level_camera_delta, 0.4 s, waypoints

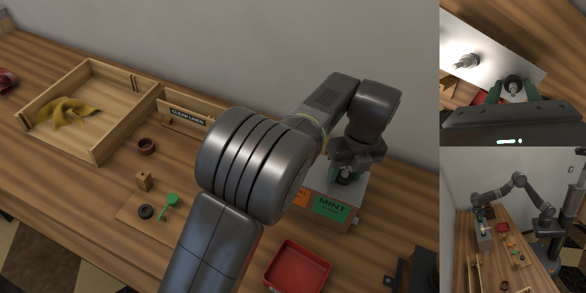R 278 653 464, 0 100 0, 99 0 13, 48. Camera 805, -1 76 65, 100 1 0

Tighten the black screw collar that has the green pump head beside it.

R500500500500403500500
